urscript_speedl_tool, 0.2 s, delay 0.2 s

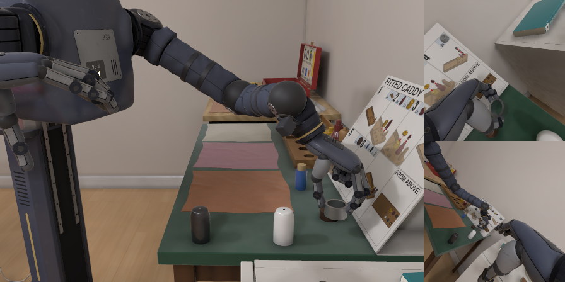R -182 119 444, 43 87 25, 75 -50 43, 96, tips 15 -12 123, 21 106 124, 4 106 125, -13 107 122, -28 104 102. L 232 332 656, 0 100 0, -93 0 38, 35, tips 15 -20 124, 24 -70 125, 6 -70 125, -10 -42 56, -21 -41 51. Base. Camera 1150, -1 29 96, 100 3 0

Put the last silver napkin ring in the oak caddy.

speedl(in_tool([0.000, 0.000, 0.000, 0.00, 0.00, 0.00]), a=5) # right
rq_move(0) # right
set_thumb([0.000, 0.000, 0.000]) # right
set_index([0.000, 0.000, 0.000]) # right
set_middle([0.000, 0.000, 0.000]) # right
set_ring([0.000, 0.000, 0.000]) # right
set_little([0.000, 0.000, 0.000]) # right
speedl(in_tool([-0.136, 0.037, -0.080, -0.03, -0.01, -0.15]), a=5) # left
rq_move(202) # left
set_thumb([0.000, 0.000, 0.000]) # left
set_index([0.000, 0.000, 0.000]) # left
set_middle([0.000, 0.000, 0.000]) # left
set_ring([0.000, 0.000, 0.000]) # left
set_little([0.000, 0.000, 0.000]) # left
set_base([0.000, 0.000, 0.00])
